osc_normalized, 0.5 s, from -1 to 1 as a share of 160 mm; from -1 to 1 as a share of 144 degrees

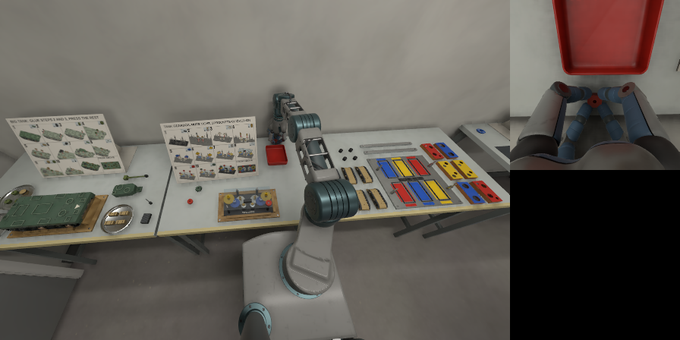R 750 -18 17, 0 0 -100, 71 71 0, 21, tips 0 -21 157, 20 0 157, 0 19 157, -20 0 157. Base. Camera 12 158 755, 58 -4 -82, -7 -100 0

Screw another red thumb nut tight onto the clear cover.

[-0.038, -0.003, 0.182, -0.003, 0.001, 0.003, 0.93, 0.000, 0.007, -0.001, -0.007, 0.000, -0.009, 0.000, -0.011, -0.008, 0.014, 0.000, -0.009, 0.000, 0.000, 0.000]
